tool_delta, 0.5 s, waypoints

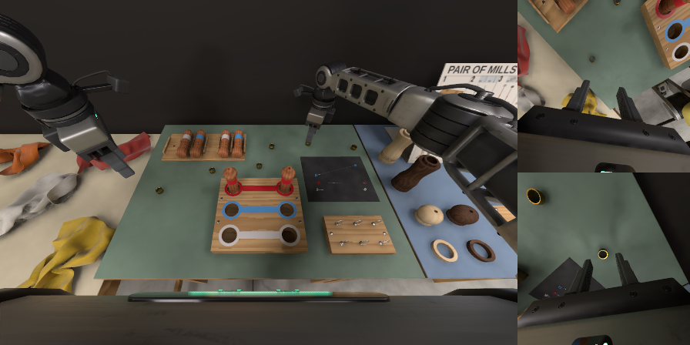R 192 435 475, 0 100 0, 45 0 89, 42. L -291 288 228, 0 100 0, 65 0 -76, 50. Base. Head 0 55. Camera 485, 0 82 57, 100 0 0

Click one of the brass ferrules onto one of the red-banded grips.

R502499536500500500500 L500500500500500500500 B500500500
